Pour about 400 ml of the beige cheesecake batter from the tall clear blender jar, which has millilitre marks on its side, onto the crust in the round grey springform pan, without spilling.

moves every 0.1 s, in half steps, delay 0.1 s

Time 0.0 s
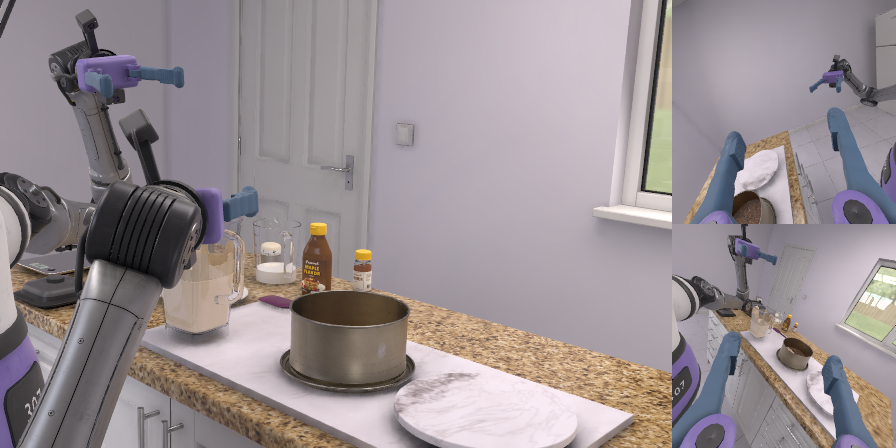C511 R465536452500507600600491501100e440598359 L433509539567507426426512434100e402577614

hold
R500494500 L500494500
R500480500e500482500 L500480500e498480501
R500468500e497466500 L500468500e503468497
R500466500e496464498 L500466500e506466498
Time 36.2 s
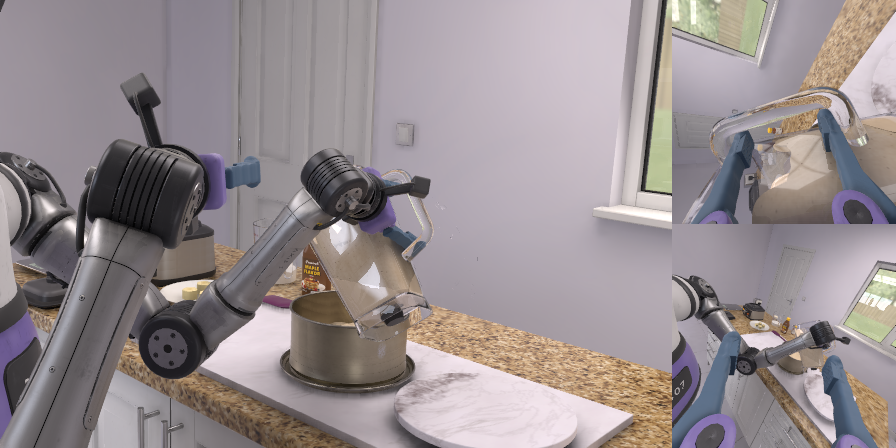C511 R465529452500507600600491501100e440591359 L529557553551535579532578445080e448598521

L405460528513494512500
L404470533516492515500
L405482543520490517500e482526519
L408494549523488520500e472536514
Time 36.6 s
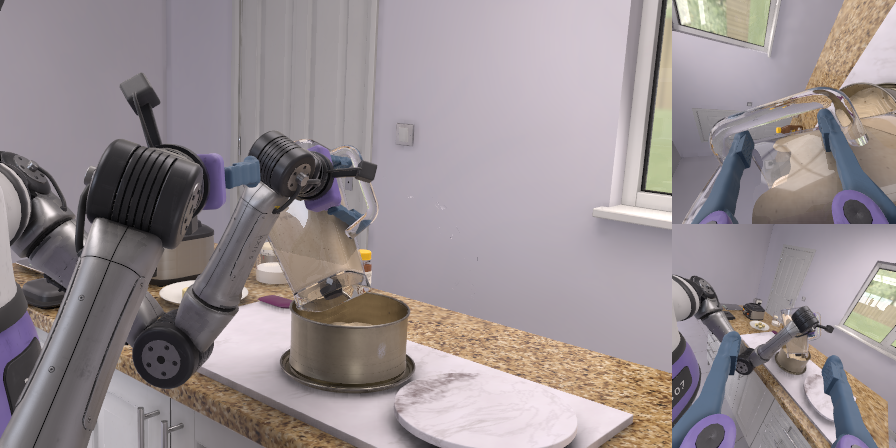C511 R465529452500507600600491501100e440591359 L506549561545529585526587457080e445603524

L414508557524490521500e462544523
L421520561524492524500e448550516
L428532566524492524500e436554524
L433542567523496523500
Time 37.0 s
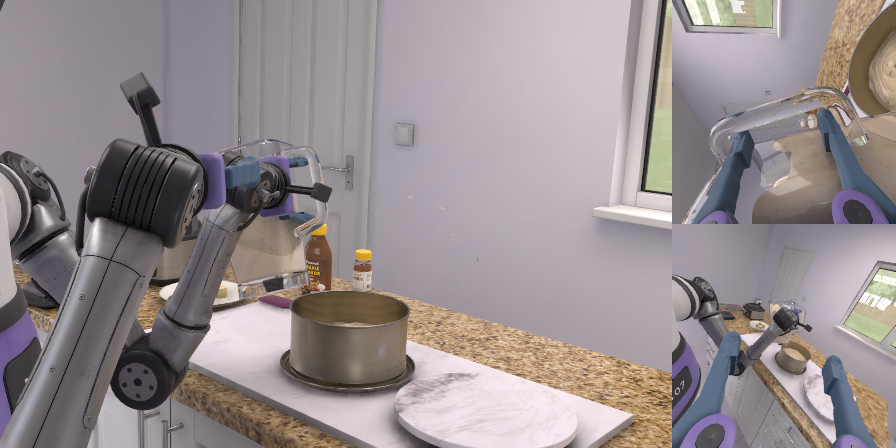C511 R465528453500507600600491501100e440591359 L487552574536517591514596476080e435613529

L440548568523500523500
L446550569520502523500
L450554568518506521500
L453556568517510520500
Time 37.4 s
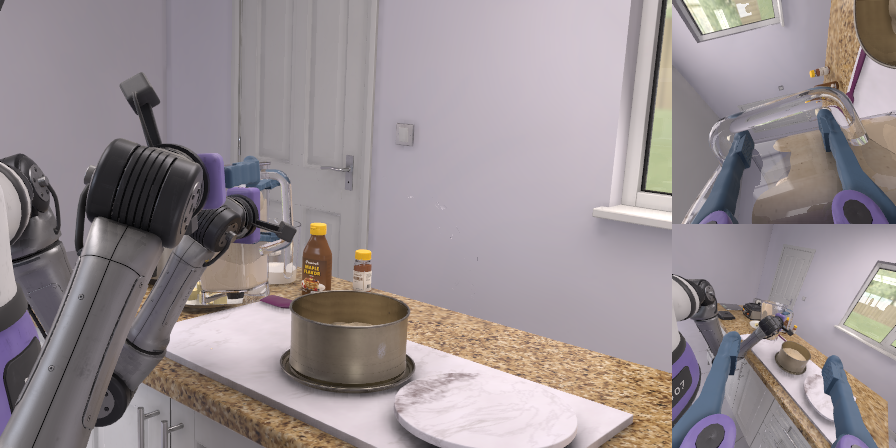C511 R465528453500507600600491501100e440591359 L475564589537506593501600493080e414626541

L456560568513514518500
L457560567512518516500
L459560563509524513500
L459556557506524510500e346466564
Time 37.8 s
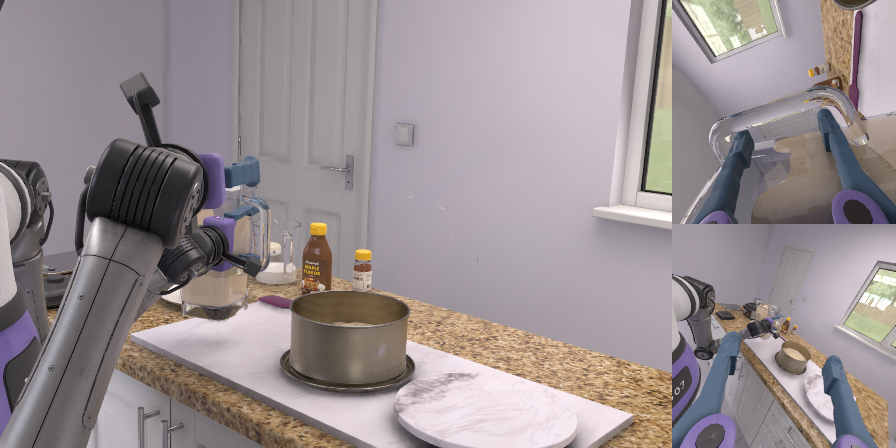C511 R465528453500507600600491501100e440591359 L467576602548500588494600503080e383631554

L458548540505518509500e372460546
L462542523502510509500e407468512
L473534508502504509500e445482492
L482528500
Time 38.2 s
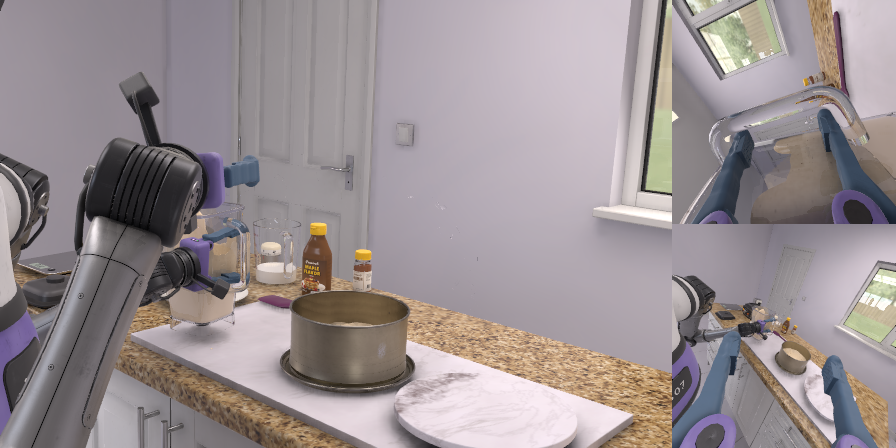C511 R465528453500507600600491501100e440591359 L459589612562499579494600506080e354624561

L489522499
L496516498
L497510500
hold
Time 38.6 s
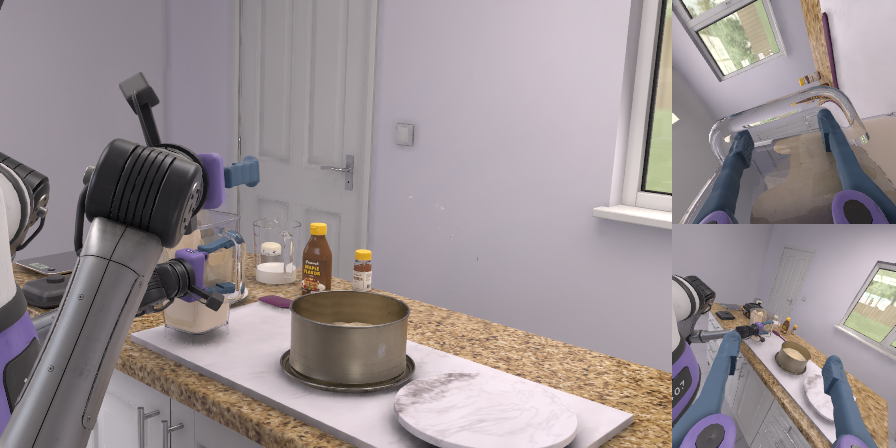C511 R465528452500507600600491501100e440591359 L457593611562499579492599508080e349623557

L497506503
hold
hold
hold
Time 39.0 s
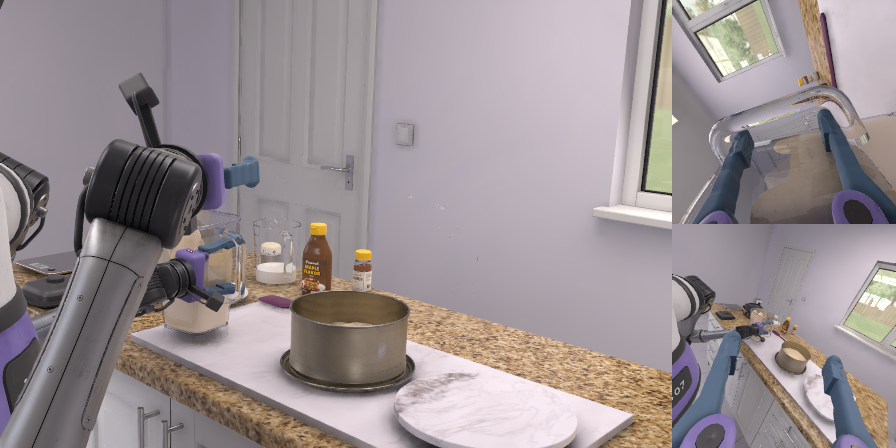C511 R465529452500507600600491501100e440591359 L457593611562500579492599507080e349623558

hold
hold
hold
hold
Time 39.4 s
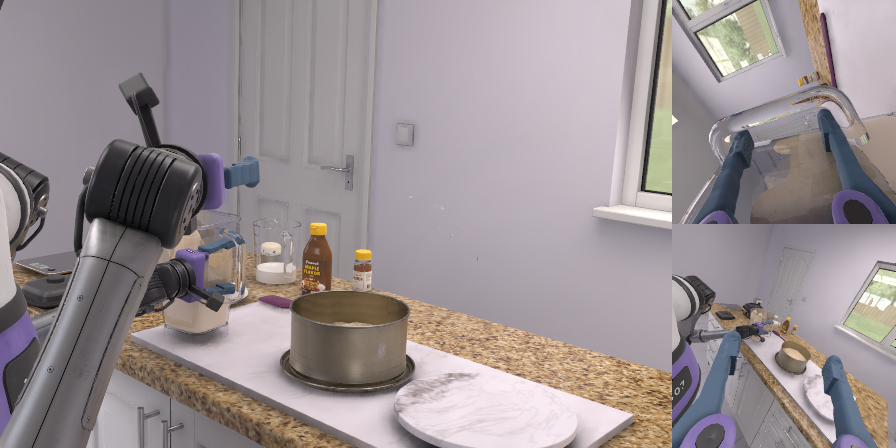C511 R465529452500507600600491501100e440591359 L457593611562500579492599507080e349623558

hold
hold
hold
hold
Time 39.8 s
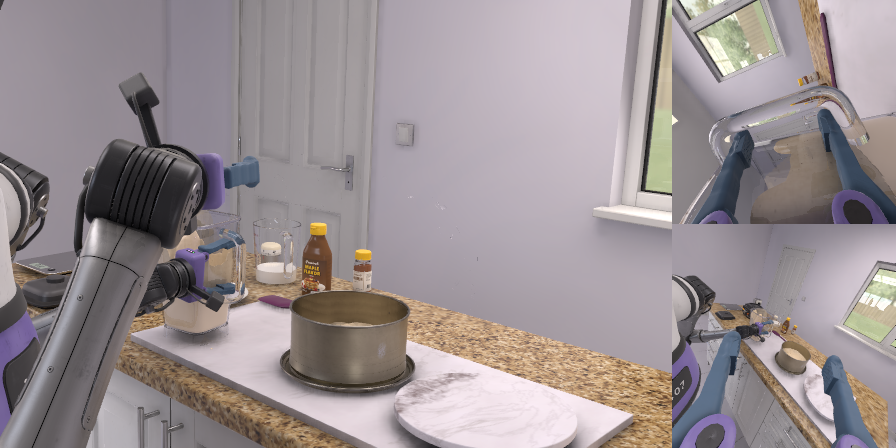C511 R465528452500507600600491501100e440591359 L457593611562500579492599507080e349623558

hold
hold
hold
hold
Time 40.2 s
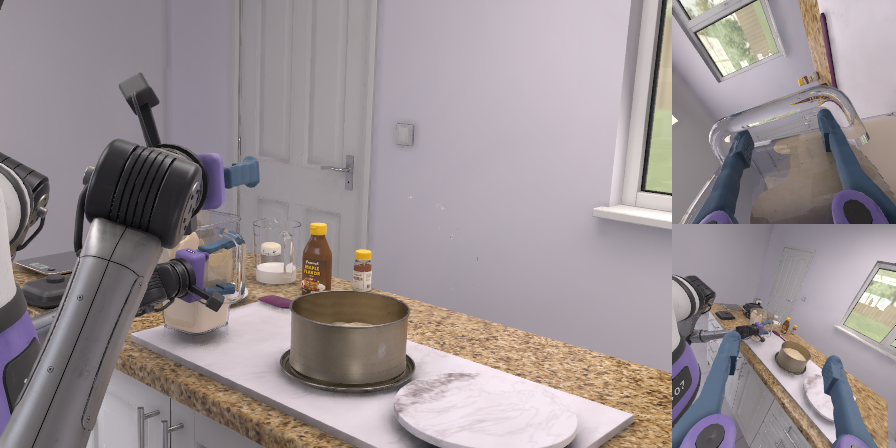C511 R465528452500507600600491501100e440591359 L457593611562500579492599507080e349623558

hold
hold
hold
hold
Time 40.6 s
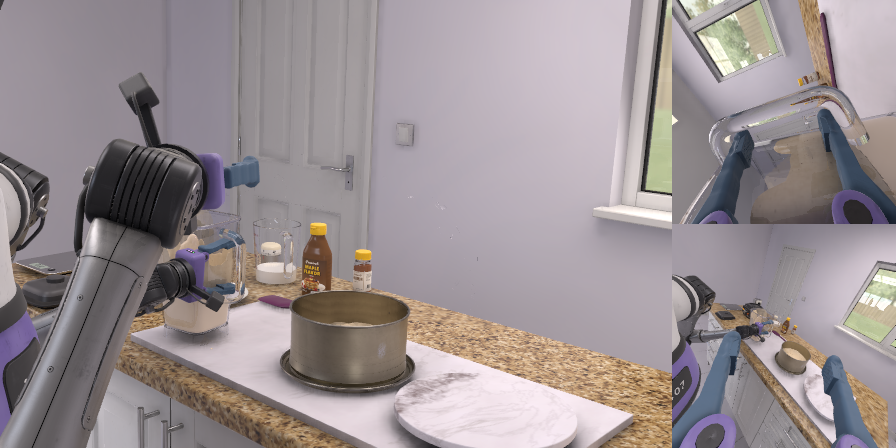C511 R465528452500507600600491501100e440591359 L457593611562500579492599507080e349623558

hold
hold
hold
hold
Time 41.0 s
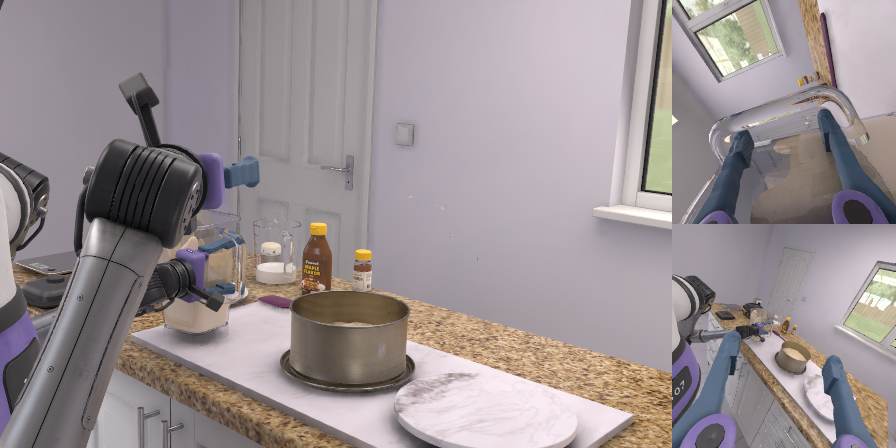C511 R465528452500507600600491501100e440591359 L457593611562500579492599507080e349623558

hold
hold
hold
hold
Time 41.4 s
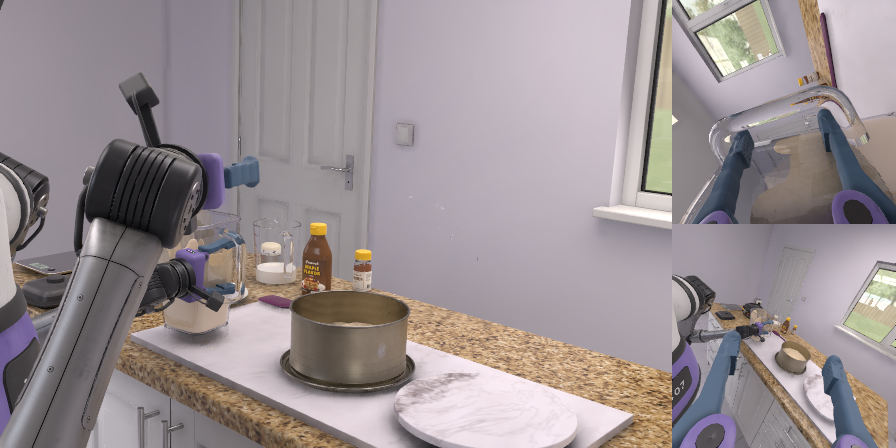C511 R465528452500507600600491501100e440591359 L457593611562500579492599507080e349623558

hold
hold
hold
hold
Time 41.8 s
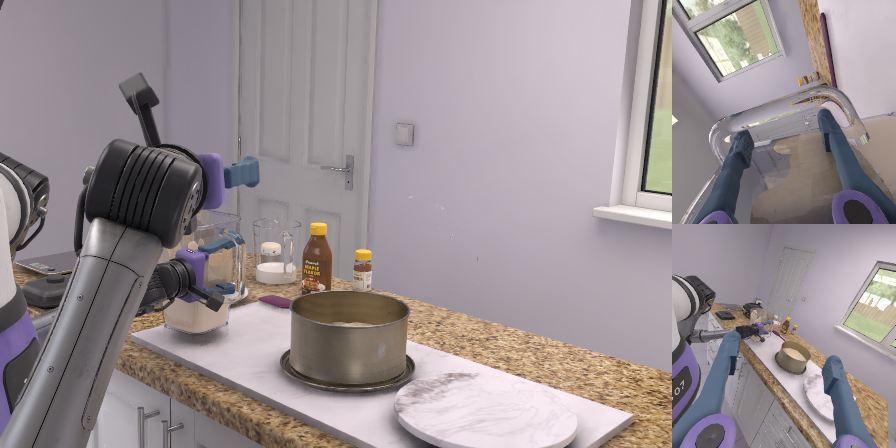C511 R465528452500507600600491501100e440591359 L457593611562500579492599507080e349623558

hold
hold
hold
hold
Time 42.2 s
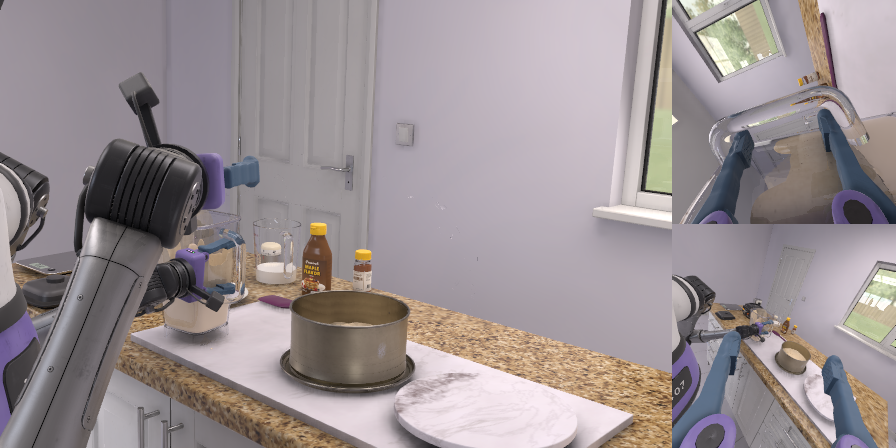C511 R465528452500507600600491501100e440591359 L457593611562500579492599507080e349623558

hold
hold
hold
hold
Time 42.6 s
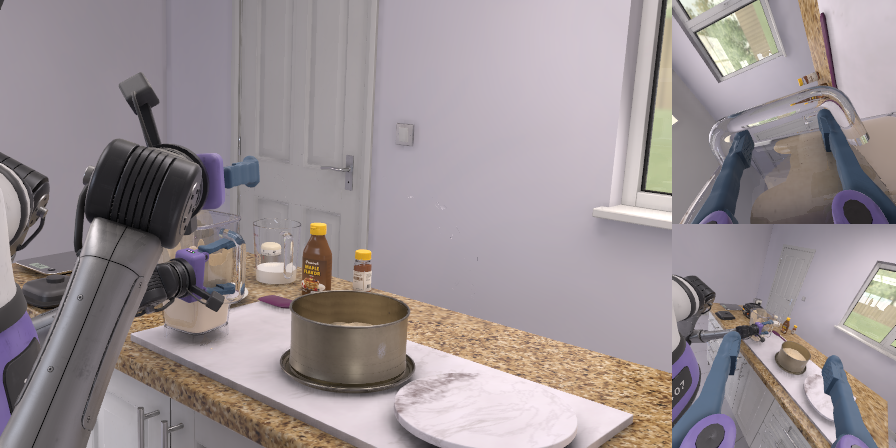C511 R465528452500507600600491501100e440591359 L457593611562500579492599507080e349623558

hold
hold
hold
hold
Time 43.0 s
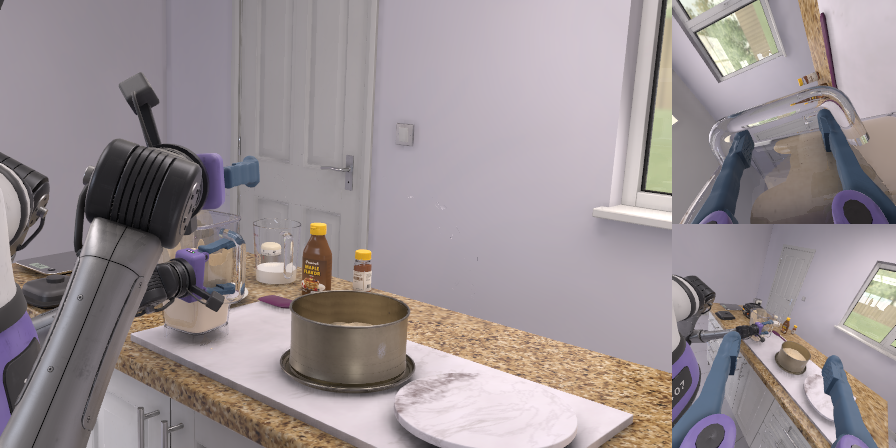C511 R465528452500507600600491501100e440591359 L457593611562500579492599507080e349623558

hold
hold
hold
hold
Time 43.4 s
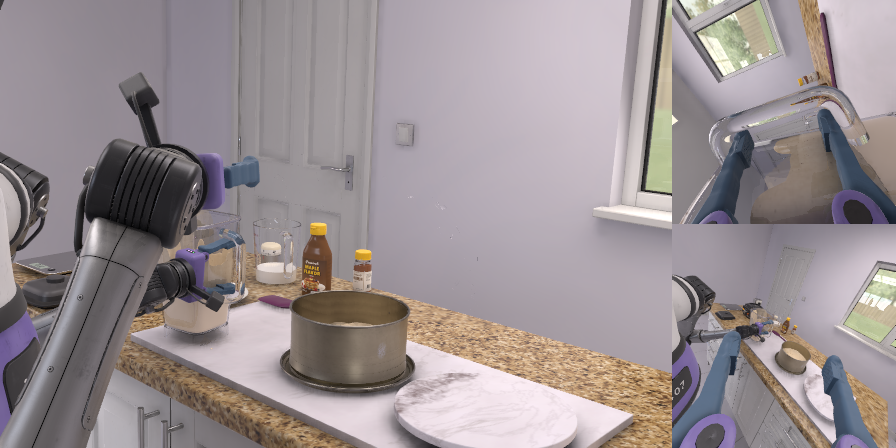C511 R465528452500507600600491501100e440591359 L457593611562500579492599507080e349623558

hold
hold
hold
hold
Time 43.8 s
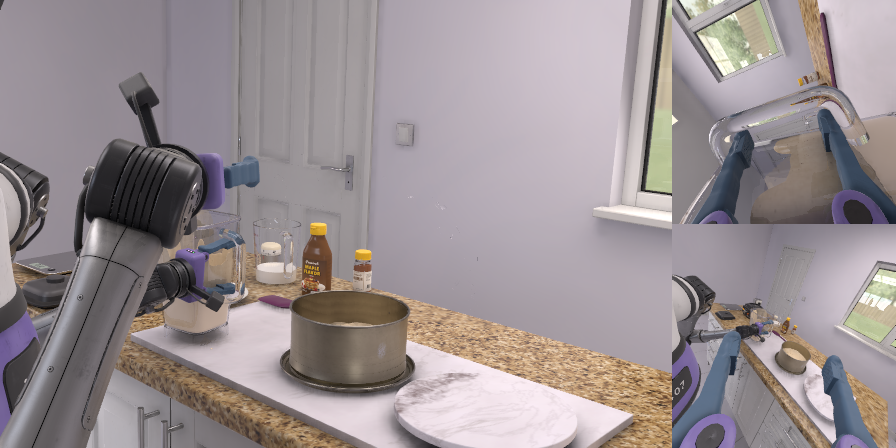C511 R465528452500507600600491501100e440591359 L457593611562500579492599507080e349623558

hold
hold
hold
hold
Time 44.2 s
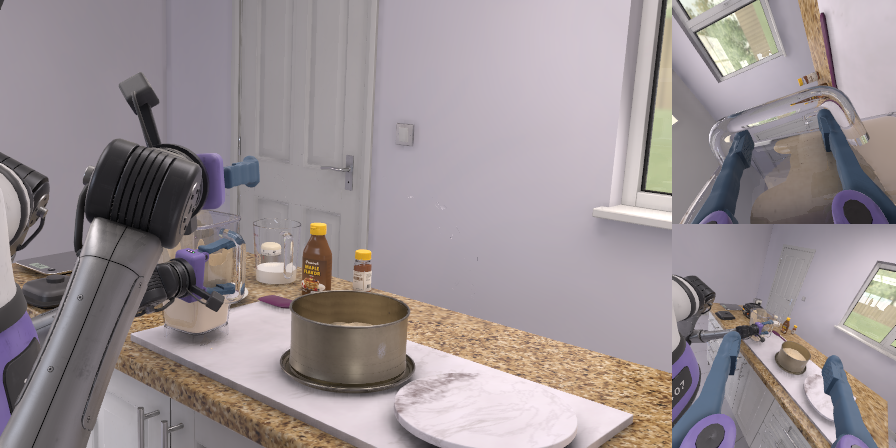C511 R465528452500507600600491501100e440591359 L457593611562500579492599507080e349623558

hold
hold
hold
hold
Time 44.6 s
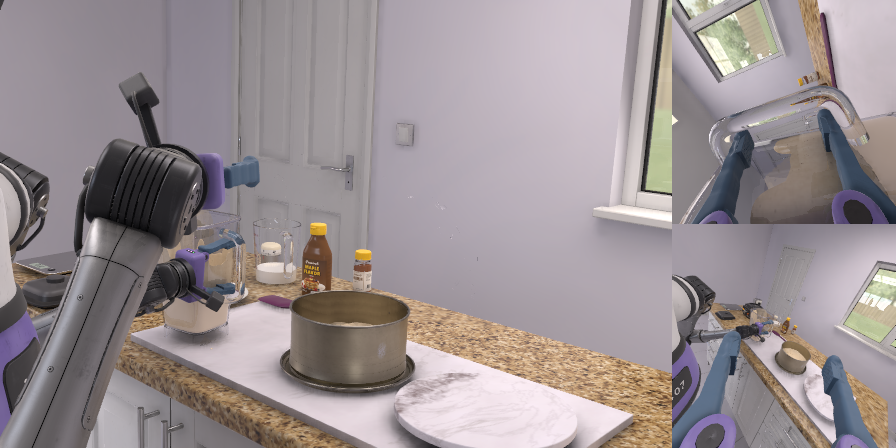C511 R465528452500507600600491501100e440591359 L457593611562500579492599507080e349623558

hold
hold
hold
hold
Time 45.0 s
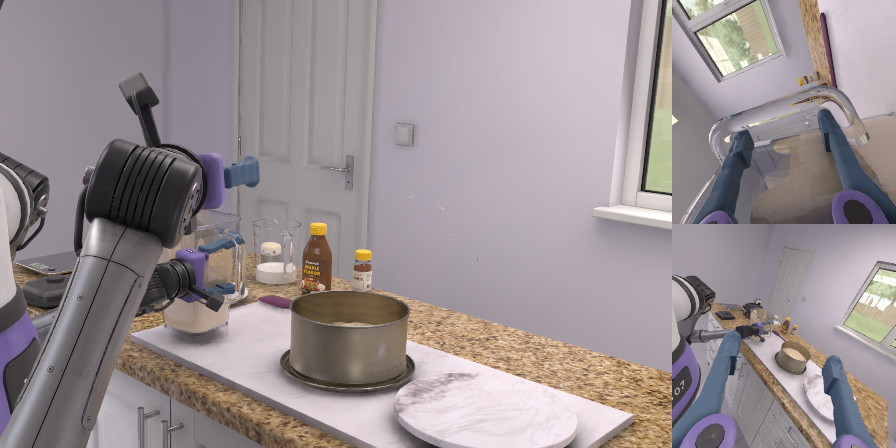C511 R465528452500507600600491501100e440591359 L457593611562500579492599507080e349623558

hold
L499504498499498498490
L500504497496498495490
L502504496495500494490
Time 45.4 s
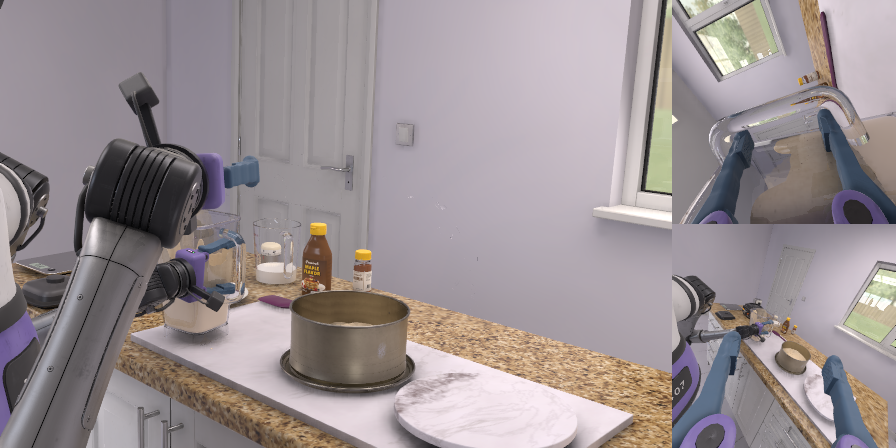C511 R465528452500507600600491501100e440591359 L457593611561500579492599507078e350623557

L503504497495500494460
L503504500495500497460
L500502500496500498460
L500500500499500498464
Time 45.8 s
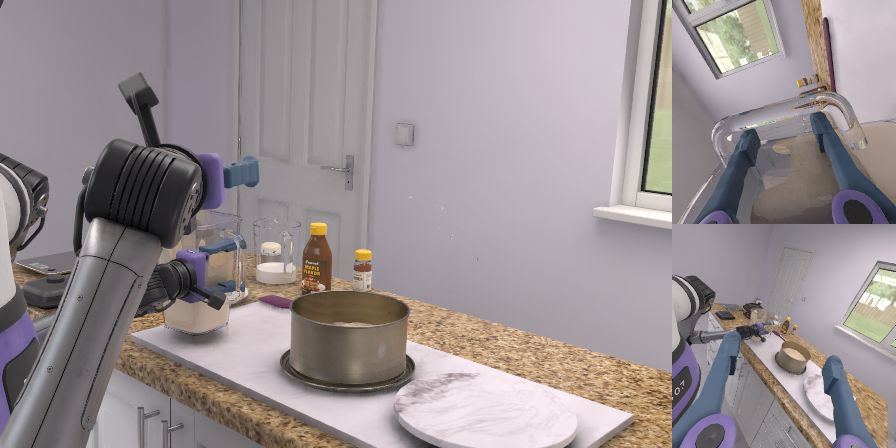C511 R465528452500507600600491501100e440591359 L458593611562500579496600503053e351624556

hold
L500502500
hold
hold
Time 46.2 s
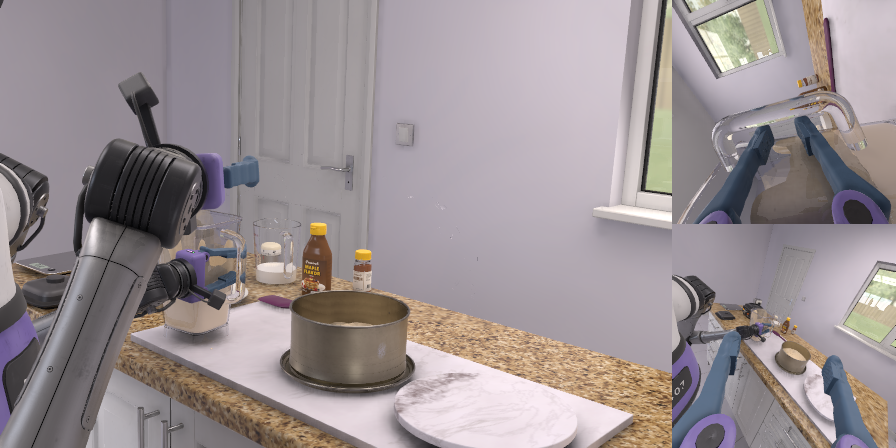C511 R465528452500507600600491501100e440591359 L458593611562500579496600503028e351624556

hold
hold
L493500492500494500500
L487500485500486500500
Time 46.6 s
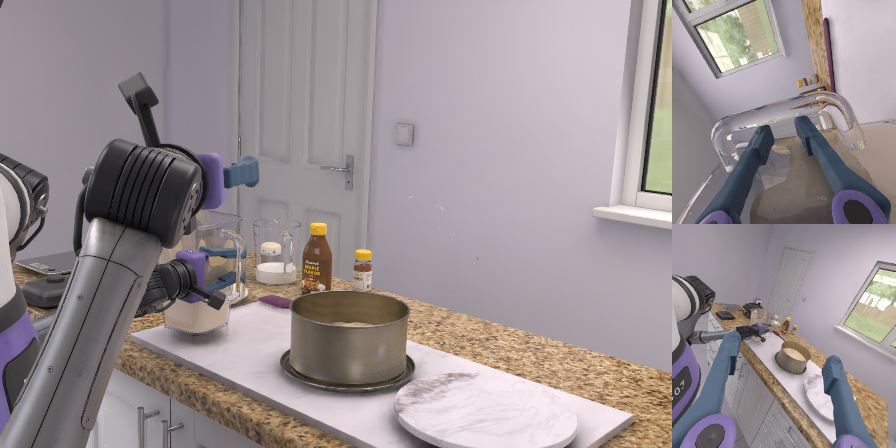C511 R465528452500507600600491501100e440591359 L458593611562500579496600503028e351624556

L484500479500482500500
L482500473500478500500
L479500467500474500500
L481498461500474500500
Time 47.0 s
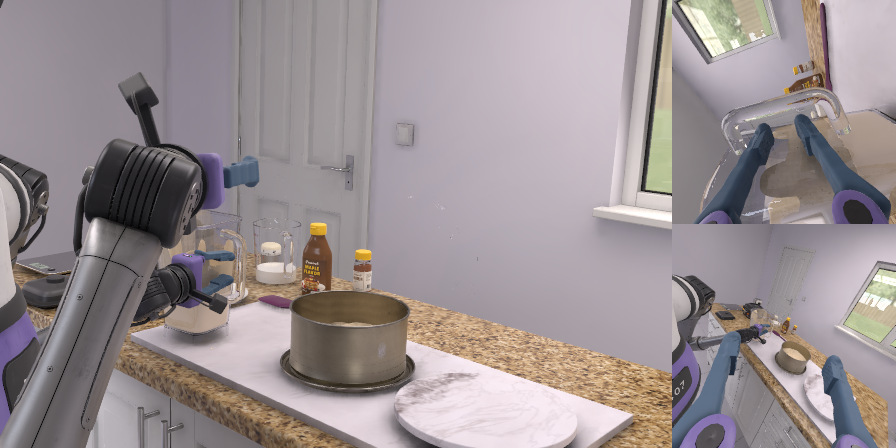C511 R465528452500507600600491501100e440591359 L454593605548500588496600502028e355628546

L486498451500478500500
L491498450500482500500
L495498467
L499498490502496499500
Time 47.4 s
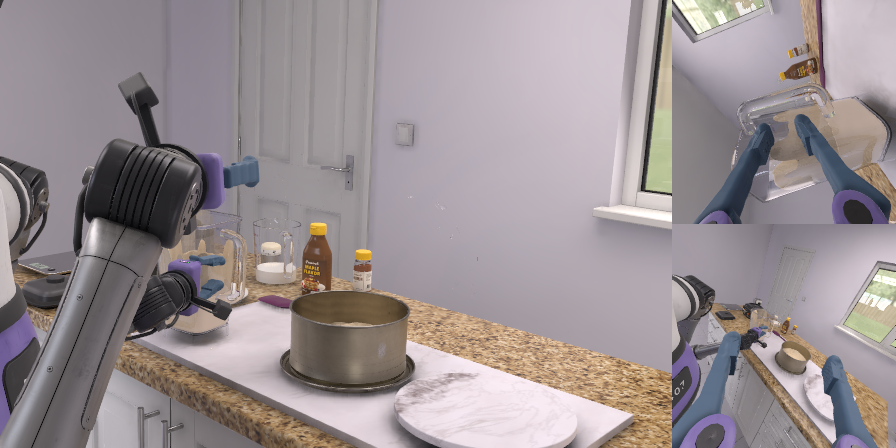C511 R465528452500507600600491501100e440591359 L451593595535501594495600501028e361630532

hold
hold
hold
hold
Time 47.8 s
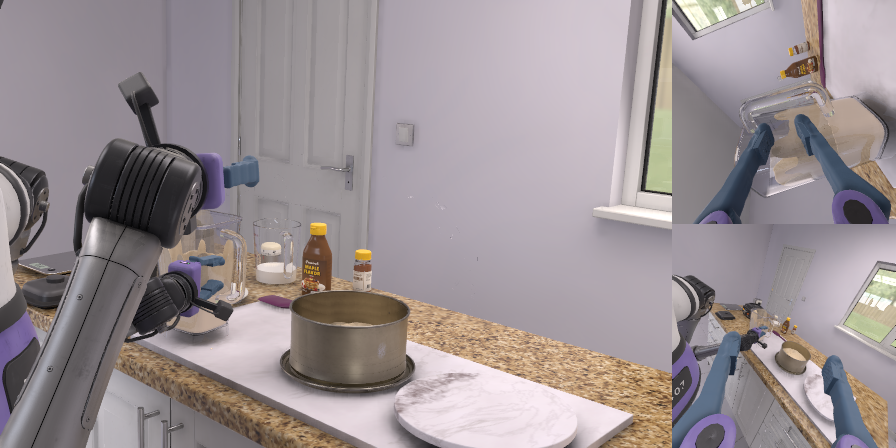C511 R465528452500507600600491501100e440591359 L451593595533500594496600502028e362630531

Le496500525
L500502500e492500552
Le493498565
Le497496566
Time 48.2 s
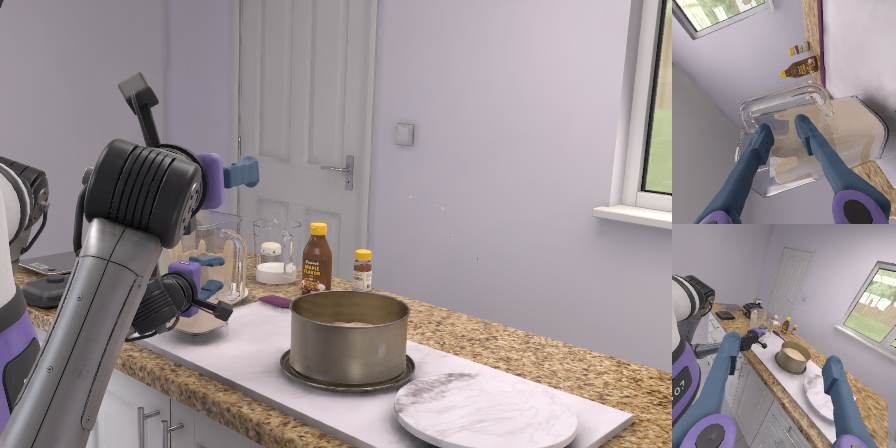C511 R465528452500507600600491501100e440591359 L451593595534500594496600502028e361630536

L500498500498500501540e500492564
L504492486498500501540e510498536
L509484465500498500540e526508496
L512478444500498500540e542514469
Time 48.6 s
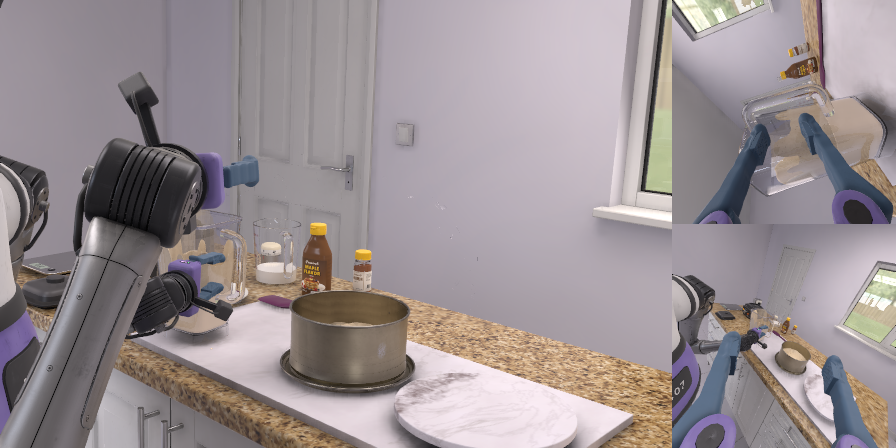C511 R465528452500507600600491501100e440591359 L451592592534500594495600502049e362629548

L516472430500498500537e550514454
L516472430500496500500e553512451
L514474437e552508468
L512478450e546504497
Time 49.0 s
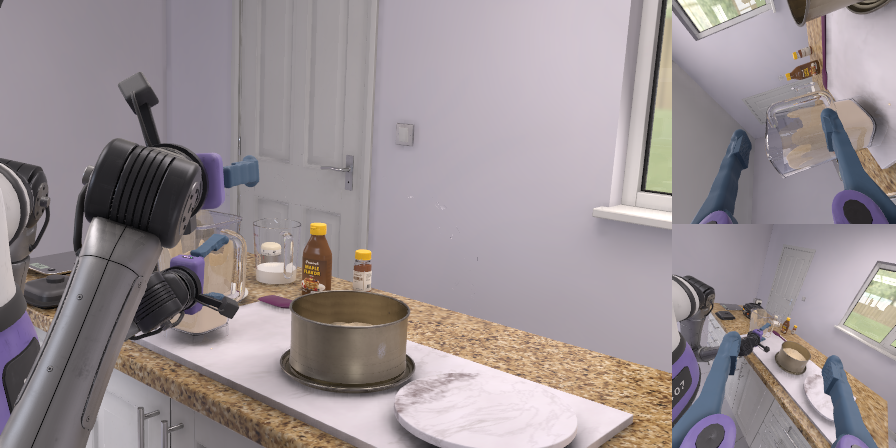C511 R465528452500507600600491501100e440591359 L454586578531501595495600501098e372632540

L509484465500498500500e540502515
L507492481e527500516
hold
hold
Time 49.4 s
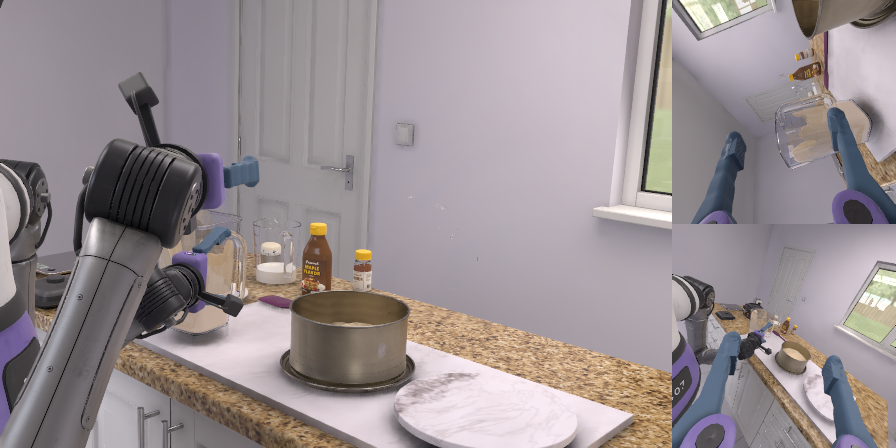C511 R465528452500507600600491501100e440591359 L456583571530501595495600501100e380633541

hold
hold
hold
hold
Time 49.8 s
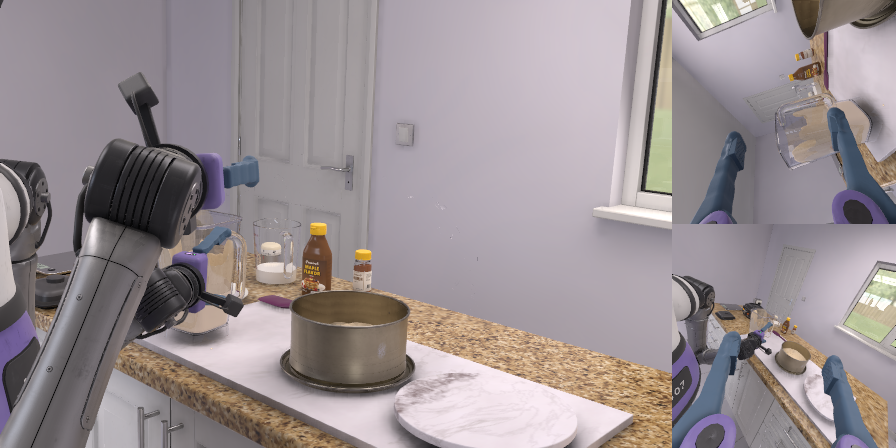C511 R465528452500507600600491501100e440591359 L456583571530500595495600501100e380633541

hold
hold
hold
hold
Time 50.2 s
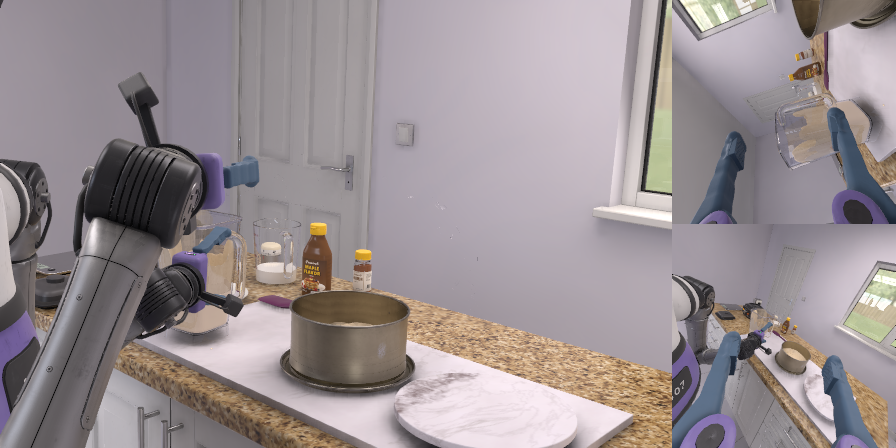C511 R465528452500507600600491501100e440591359 L456583571531500595495600501100e380633541

hold
hold
hold
hold
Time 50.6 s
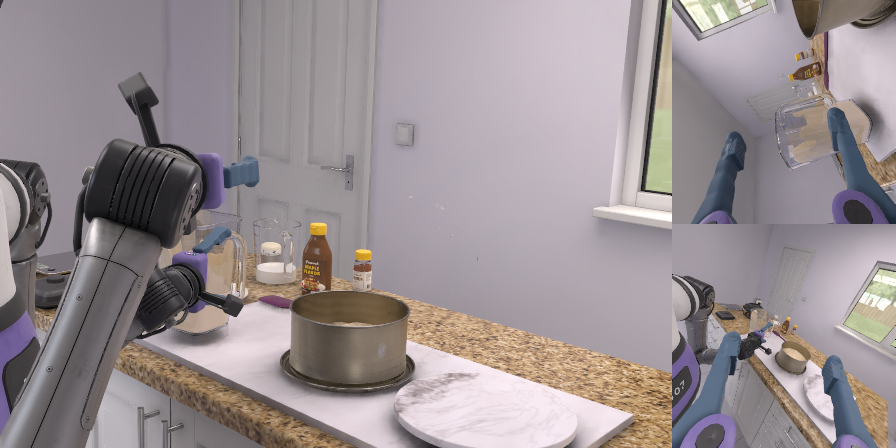C511 R465528452500507600600491501100e440591359 L456583571531500595495600501100e380633541

hold
hold
hold
hold
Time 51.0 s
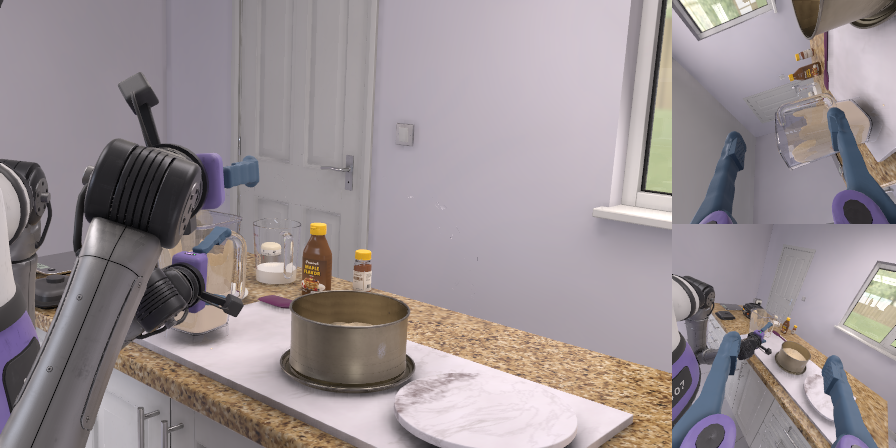C511 R465528452500507600600491501100e440591359 L456583571531500595495600501100e380633541

done
